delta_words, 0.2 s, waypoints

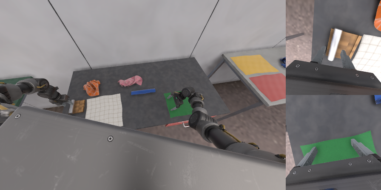R 252 796 368, -42 91 -6, -14 0 99, 110. L -639 745 337, -1 100 0, 98 1 18, 49. Base. Head 12 60. Camera 1622, 0 87 50, 100 0 0

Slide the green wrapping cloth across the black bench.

R down 3 L right 1 down 14 B500500500
